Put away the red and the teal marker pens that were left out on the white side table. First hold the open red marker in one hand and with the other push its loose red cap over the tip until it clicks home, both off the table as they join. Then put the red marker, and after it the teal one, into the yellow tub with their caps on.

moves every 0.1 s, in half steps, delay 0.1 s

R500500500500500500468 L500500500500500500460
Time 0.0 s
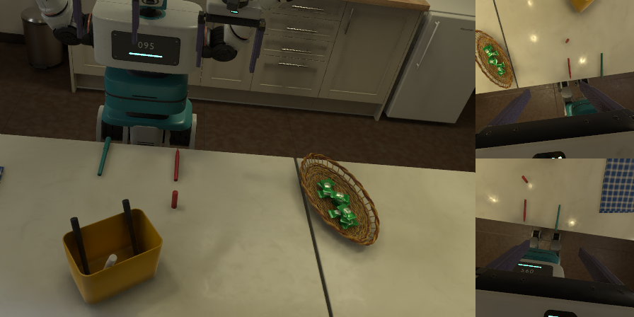C539 R443650539500600500400500496128e378606569 L521649520500600500400500496128e559609579

R504506499 L503508496498500500460
R513518494 L508520489494498499460e523516493
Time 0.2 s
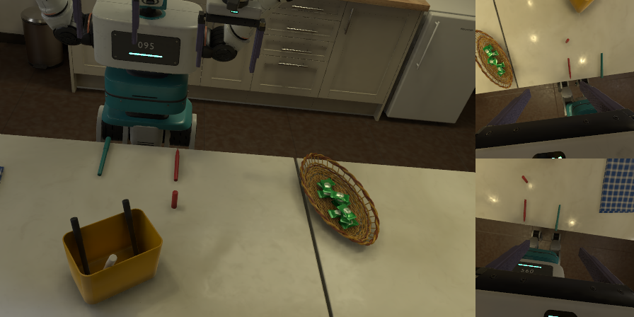C539 R443650539500600500400500496128e378606569 L521649520500600500400500496128e559609579

R530538486 L518538478488498498500e545534487
R548560479 L526560466482498499460e561550485
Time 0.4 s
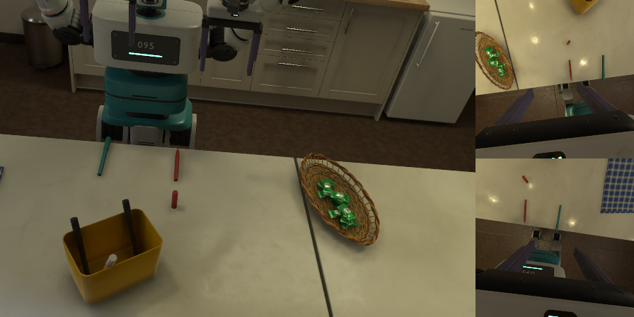C539 R445653538501600500400501496096e379606568 L523652518501600496400501495100e562611578

R556574476 L533576459476496498474e564554494
R561578475 L533582455474494498500e563558498
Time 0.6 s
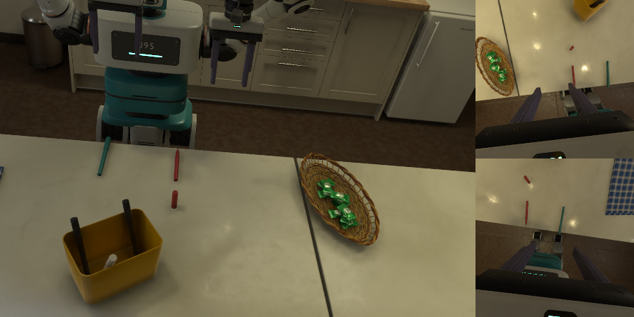C539 R451660535500600500400500496096e382606566 L526660514501599489400501494063e568616576

R563580473 L533582455472494498500e557558501
R563582471 L534582453472494496500e550556506
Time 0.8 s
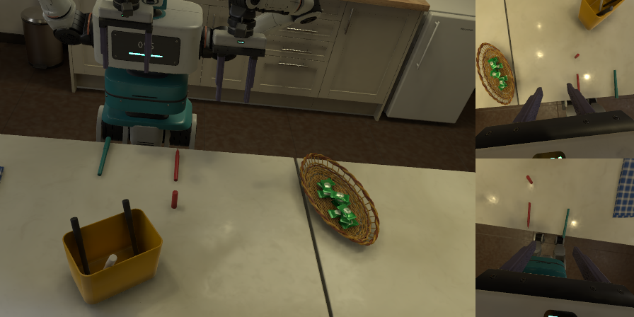C539 R458669533500600500400500496096e387606562 L530669509503598478400501491064e575623576

R563582473 L536582453472496496500e548564501
R563582473 L536582453472496498500
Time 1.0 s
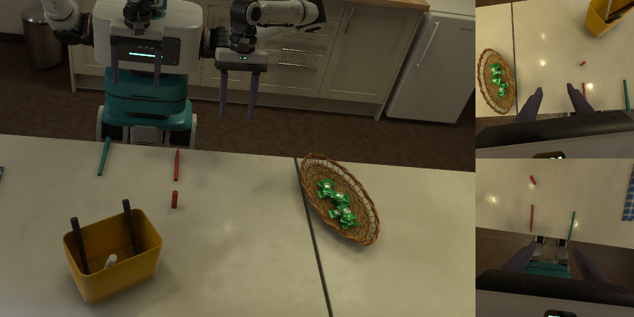C539 R465679529500600500400500496096e393608557 L533679503505595468401502489064e581629576

R563582471 L536582453472494498500
R563582471e566528466 L535580455474494496500
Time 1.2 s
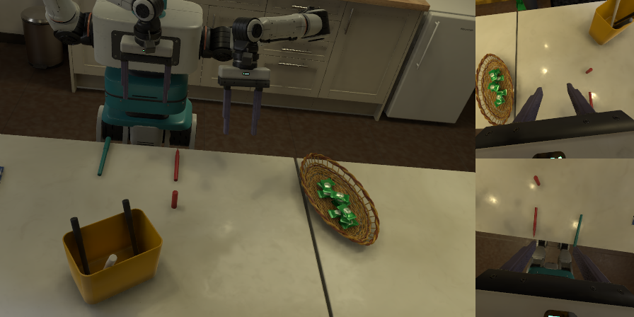C539 R472688526500600500400500496096e400610553 L538688498507591458401501487064e586636577

R563580471e569532470 L535580455474496496500
R563580473e567540470 L535580455472496498500
